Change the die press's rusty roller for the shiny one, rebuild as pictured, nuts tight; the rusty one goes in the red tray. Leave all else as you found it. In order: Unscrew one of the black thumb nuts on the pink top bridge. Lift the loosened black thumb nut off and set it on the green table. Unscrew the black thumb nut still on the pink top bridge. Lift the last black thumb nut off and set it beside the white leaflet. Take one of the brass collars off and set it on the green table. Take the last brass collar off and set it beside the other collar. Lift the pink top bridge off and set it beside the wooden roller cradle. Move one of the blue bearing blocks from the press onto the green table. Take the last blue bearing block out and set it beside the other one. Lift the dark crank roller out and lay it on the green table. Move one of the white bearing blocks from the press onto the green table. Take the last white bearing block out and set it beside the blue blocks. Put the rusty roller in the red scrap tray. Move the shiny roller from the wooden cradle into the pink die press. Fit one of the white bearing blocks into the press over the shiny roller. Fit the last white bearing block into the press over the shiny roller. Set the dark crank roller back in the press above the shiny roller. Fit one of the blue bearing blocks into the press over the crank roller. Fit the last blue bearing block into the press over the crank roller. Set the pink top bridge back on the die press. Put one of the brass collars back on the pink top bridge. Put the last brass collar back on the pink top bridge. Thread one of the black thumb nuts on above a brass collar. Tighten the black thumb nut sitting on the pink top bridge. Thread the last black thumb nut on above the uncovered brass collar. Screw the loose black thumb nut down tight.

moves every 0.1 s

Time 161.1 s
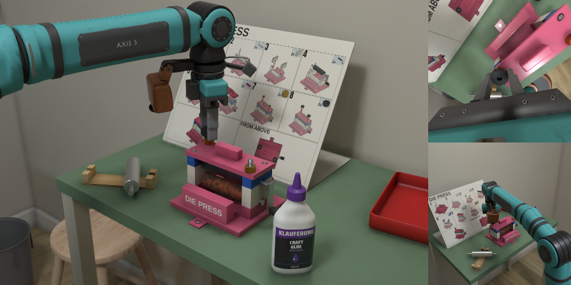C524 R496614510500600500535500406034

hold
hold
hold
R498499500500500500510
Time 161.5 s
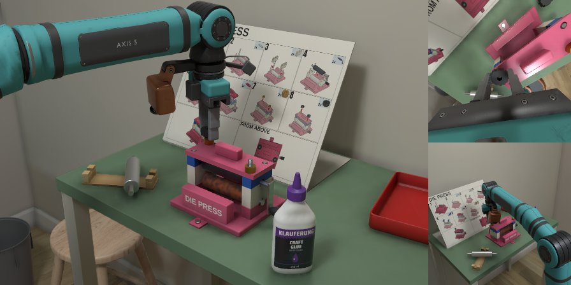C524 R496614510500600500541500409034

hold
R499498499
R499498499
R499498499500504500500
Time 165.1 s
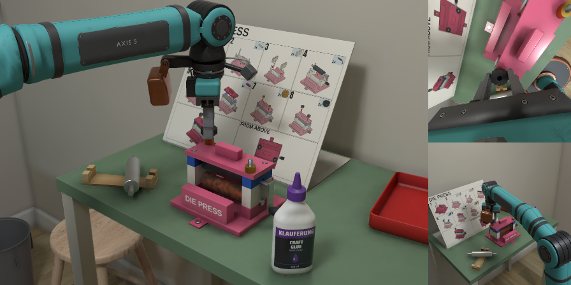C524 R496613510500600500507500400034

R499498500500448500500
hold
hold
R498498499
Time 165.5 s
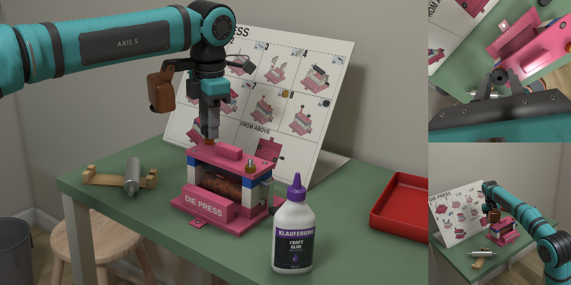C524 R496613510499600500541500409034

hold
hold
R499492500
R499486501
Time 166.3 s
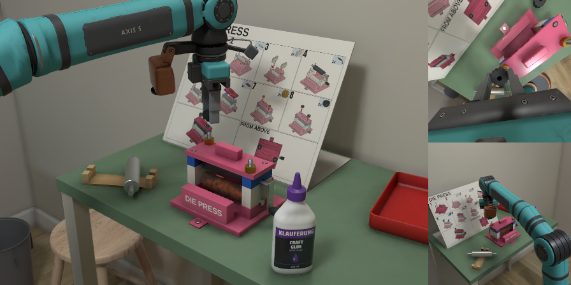C524 R498606515500600500528500404034

R510523542500537500500
R510540540500542500500
R508553532501545500500
R505560524501546500500
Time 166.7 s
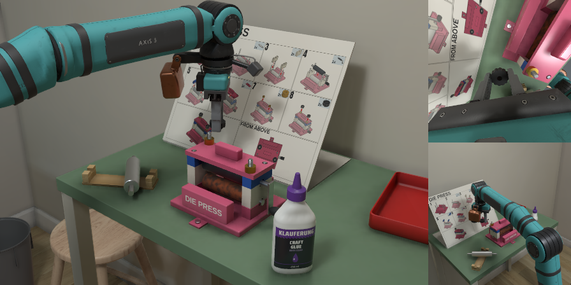C524 R501619528499600499483499402034

R503564516501546499500
R501564510500544499500
R500557506500535500500
R500548503500524500500
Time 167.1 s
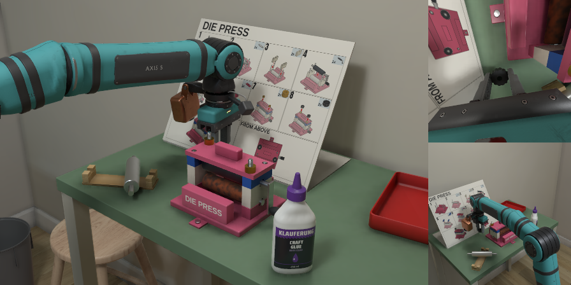C524 R502639531500600500441499419034

R499534501501513500500
R499522500
hold
R499504499
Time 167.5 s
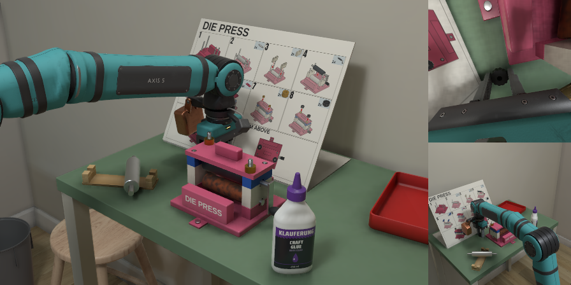C524 R502646532500600500435500424034

hold
hold
hold
R498499500500500500513
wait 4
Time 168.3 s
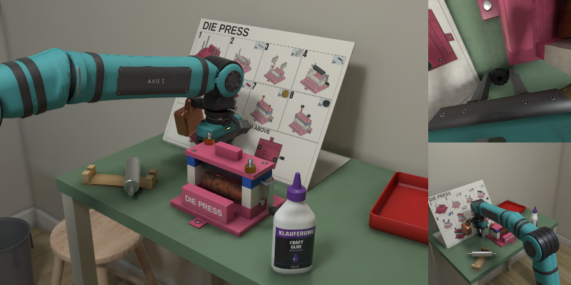C524 R502647532500600500435500424047

hold
R499494499
R499488499
R499476499
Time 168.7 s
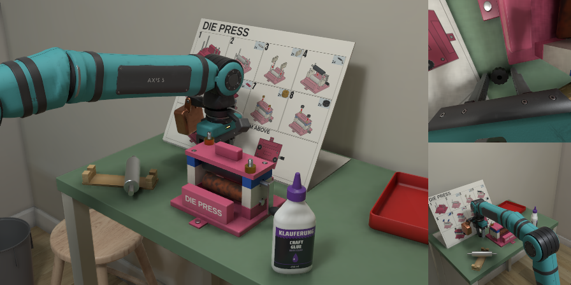C524 R502645532500600500435500424047

R499461498
R498447495
R496437489
R494434483500500500487
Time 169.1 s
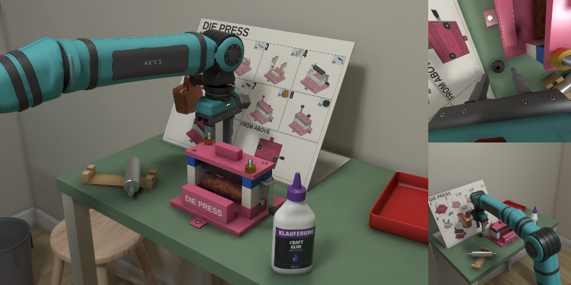C524 R502629530500600501435500424043

R492434476
R490438468
R488445461
R487462459
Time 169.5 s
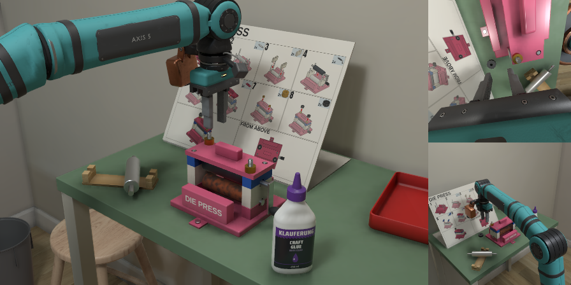C524 R499610520499600501435500424034

R487483461
R490506469
R493523479
R496529490
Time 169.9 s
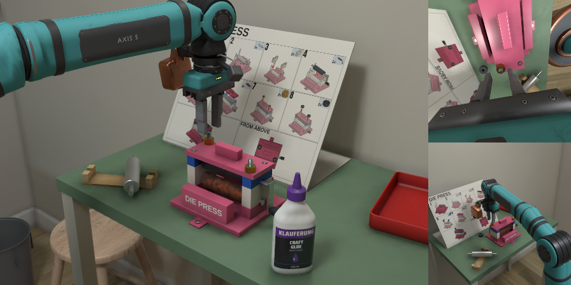C524 R497612511499600501435500424034

R498525496
R498516498
hold
R498502499
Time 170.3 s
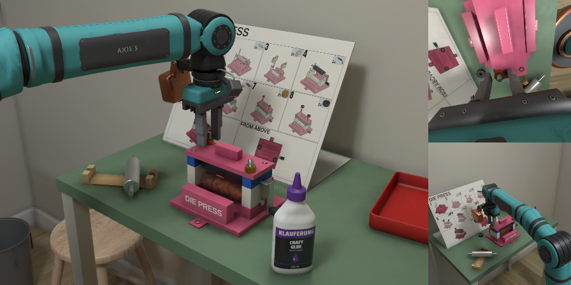C524 R496618510499600500435500424034

hold
hold
R499499500500500500478
hold
hold
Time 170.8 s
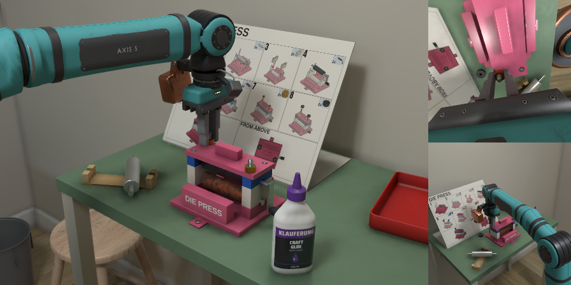C524 R496618510499600500435500424020

hold
R499496499
R499490499
R499480499500500499490
R498468499
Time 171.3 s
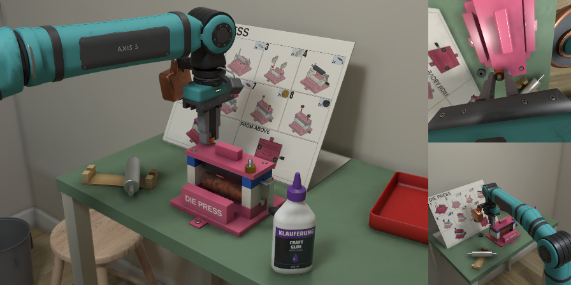C524 R496616510499600500435500424020

R496461494
R491459486
R485469474
R479484461
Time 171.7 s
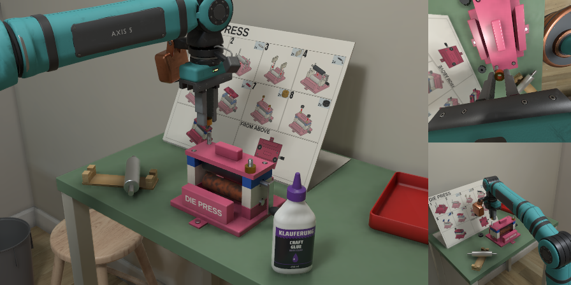C524 R495604507500600500435500424020

R475504452
R473519449
R473533451
R475542455
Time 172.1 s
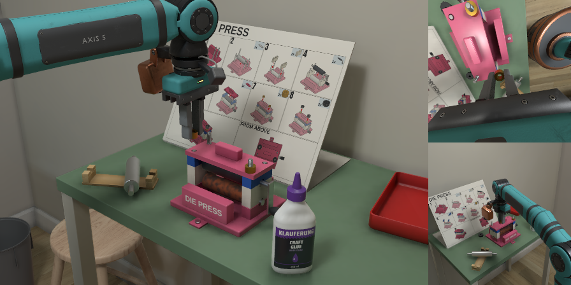C524 R487608491500600501435501424020

R478549460
R481553465
R484557471
R487560477
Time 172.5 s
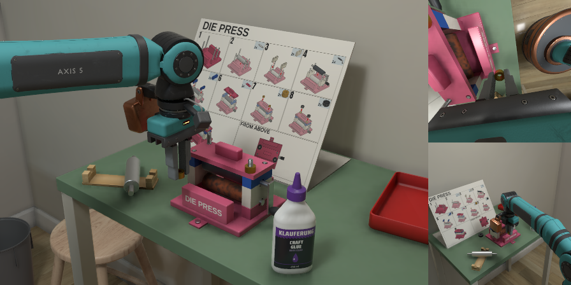C524 R481625480500600500435500424020

R490558484
R494550490
R496538495
R498526497
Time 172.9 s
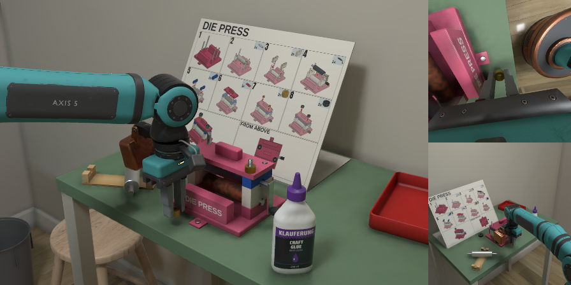C524 R479642476500600500435500424020

R498516499
hold
hold
hold
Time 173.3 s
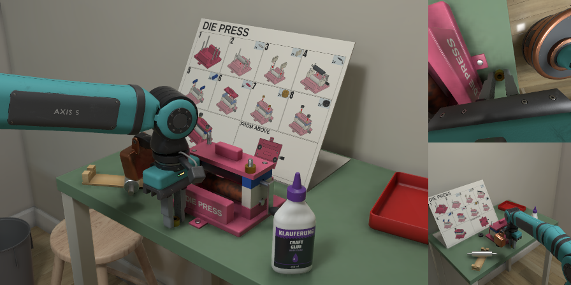C524 R479646475500600500435500424020

hold
R499499499500500500514
hold
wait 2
R499498500
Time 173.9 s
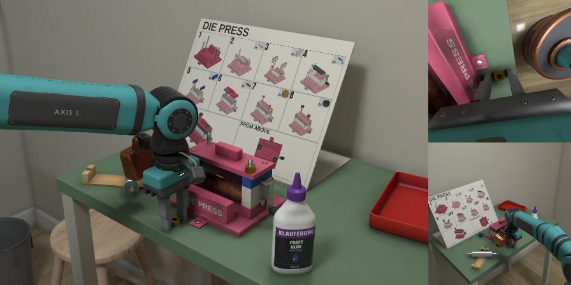C524 R479646475500600500435500424034

R499492500
R499484500
R500470499
R503456499
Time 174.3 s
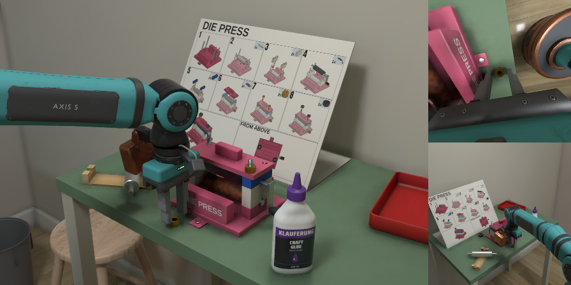C524 R479641475500600500435500424034

R509444500
R515438500
R524438501
R531440501
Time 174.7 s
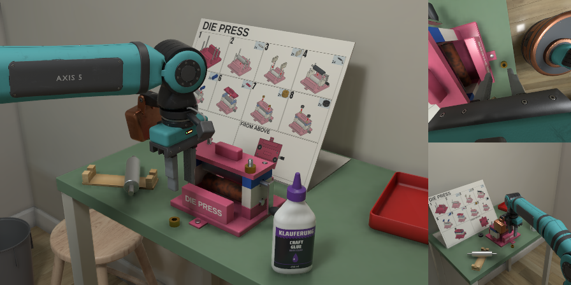C524 R484622476500600500435500424034

R540445501
R547452501
R555462501
R559474502
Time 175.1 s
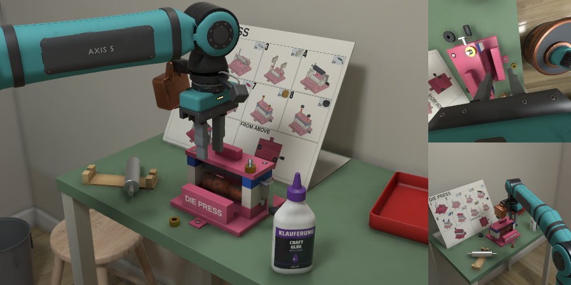C524 R500608476500600501435500424034

R557493502
R550510501
R534525500
R520531500
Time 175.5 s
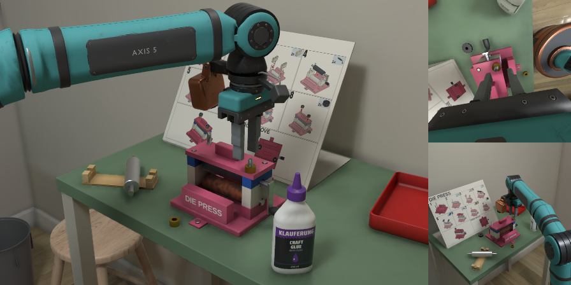C524 R515611477500600500435500424034

R508528500
R502520500
R499511500
hold
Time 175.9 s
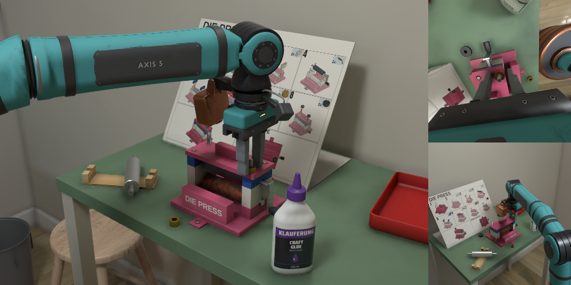C524 R516618477500600500435500424034

hold
R499499499
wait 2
R499499500500500500478
hold
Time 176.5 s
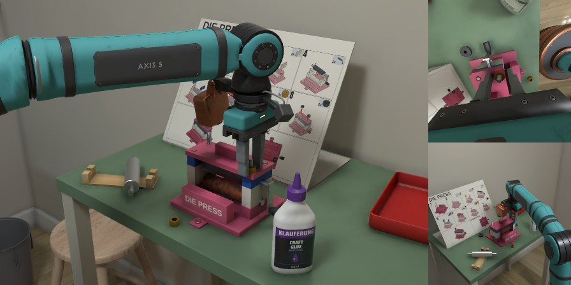C524 R516618477500600500435500424030

hold
hold
R498495499
R498490499
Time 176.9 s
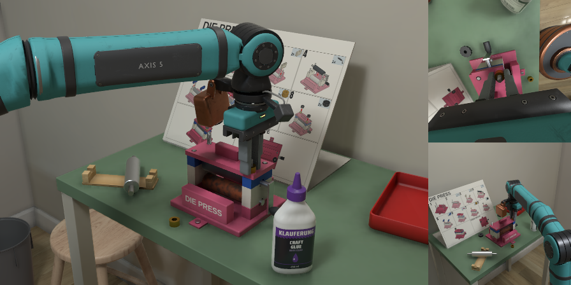C524 R516618477500600500435500424020

R498480499
R498469499
R494465497
R488469493
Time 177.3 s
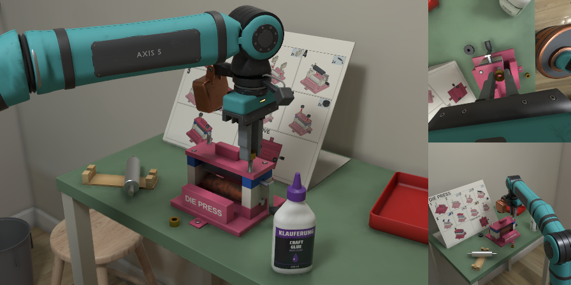C524 R516609477500600500435500424020

R478484486
R468503480
R462522477
R460537477
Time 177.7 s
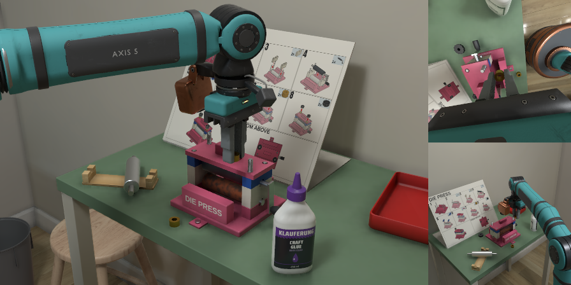C524 R507611471500600500435500424020

R463547478
R468554481
R473558484
R478560487
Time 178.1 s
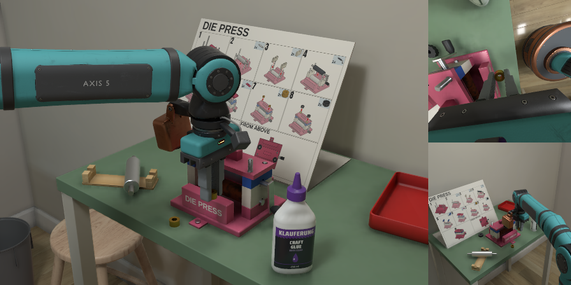C524 R497628465500600500435500424020

R484557490
R489549493
R494537496
R497526498
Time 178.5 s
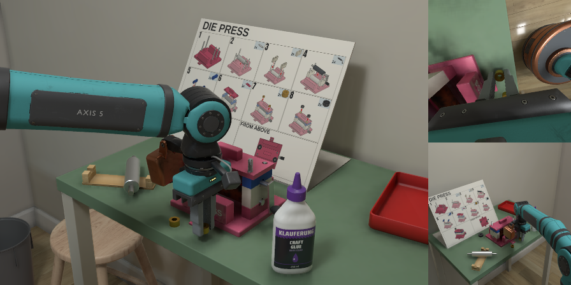C524 R494644463500600500435500424020

R498515499
R498507500
hold
hold
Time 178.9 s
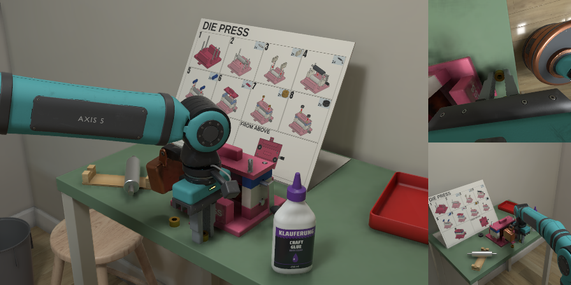C524 R494647463500600500435500424020

hold
R499499499500500500514
hold
hold
hold
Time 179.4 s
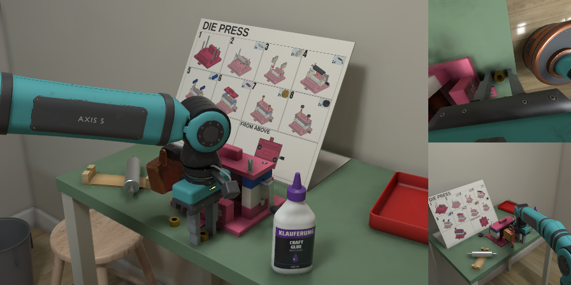C524 R494647463500600500435500424034

R499497500
R499492500
R499484500
R500470502
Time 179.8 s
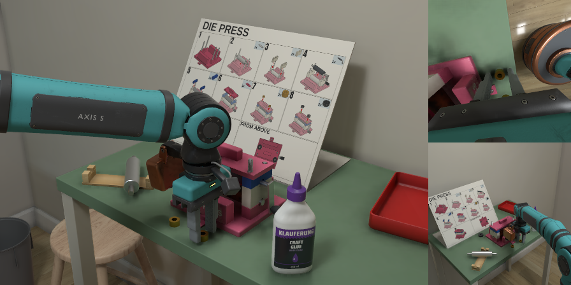C524 R494644463500600500435500424034

R501456504
R503444509
R505437514500500500496
R507435520
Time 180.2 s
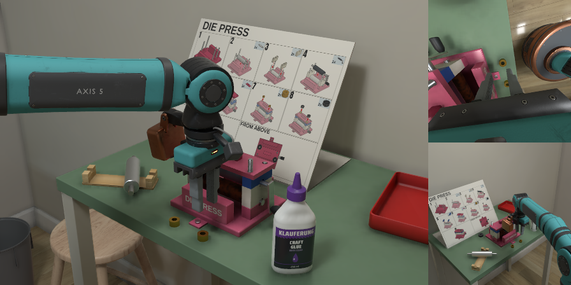C524 R495628466500600500435500424030

R509435525
R511438530
R513440533
R516446539
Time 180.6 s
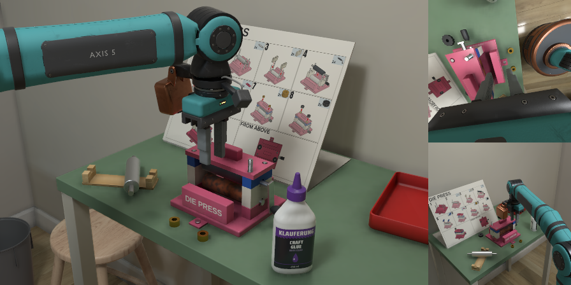C524 R499608475500600500435500424030

R517453543
R517471544
R516490541
R512516532
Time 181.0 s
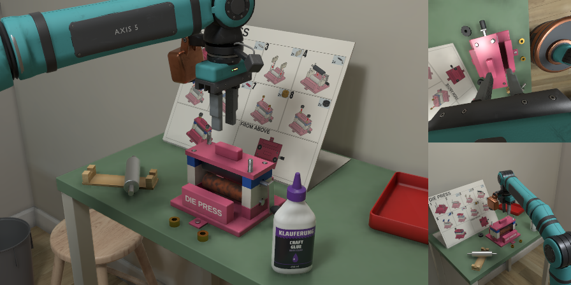C524 R505600489500600500435500424030

R509536524
R504545513
R501544506
R499533502
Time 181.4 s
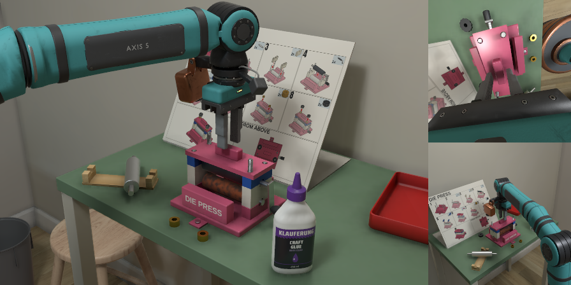C524 R506613493500600500435500424030

R498523500
R499512500
hold
hold
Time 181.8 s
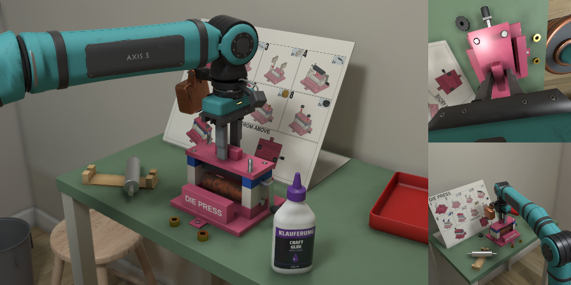C524 R506618493500600500435500424030

hold
hold
R498499500500500500479
hold
hold
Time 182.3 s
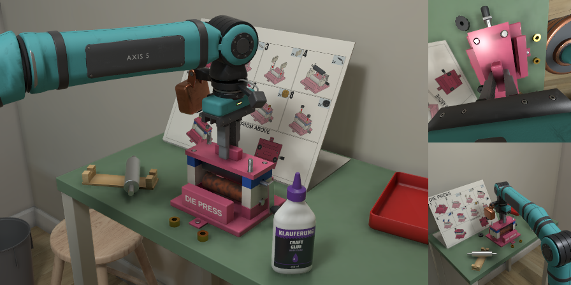C524 R506618494500600500435500424018

hold
R499495499
R499488499
R499476499
R498463499
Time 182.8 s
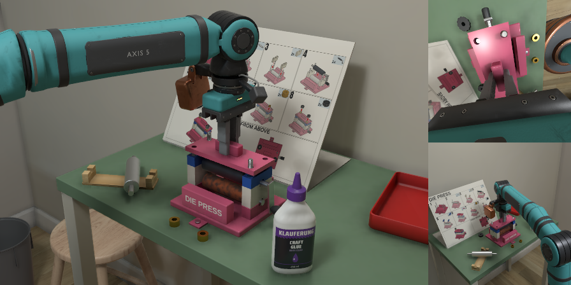C524 R506614493499600500435500424018

R498449500
R497439502
R494431506
R489429512
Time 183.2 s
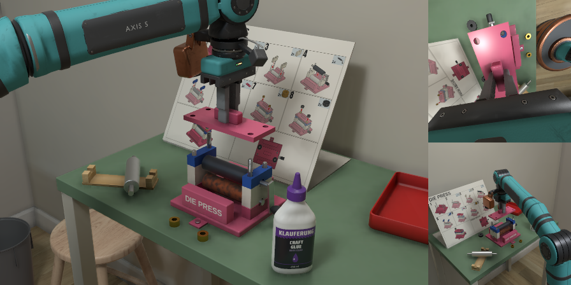C524 R506596494499600500435500424018

R482434521
R474445531
R467465540
R461488547
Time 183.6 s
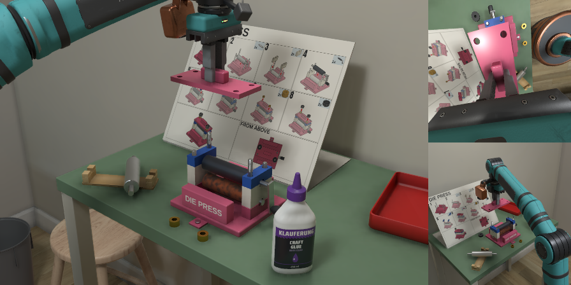C524 R498580504500600500435500424018

R459511549
R460531547
R464544543
R468553538
